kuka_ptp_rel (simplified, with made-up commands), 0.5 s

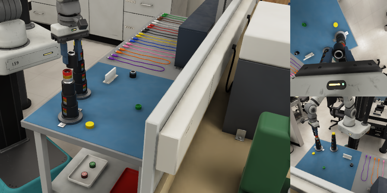R joints 3 19 107 0 53 2, 548 -22 243, 1 0 -100, -7 -100 0, 37. Torso joints 544. Base. Camera 1400 -607 732, -56 64 -52, 72 69 6

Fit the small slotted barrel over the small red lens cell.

PTP_REL {A1 1.20, A2 -0.73, A3 1.98, A4 0.01, A5 -1.29, A6 -1.19}
GRIP(26.1)
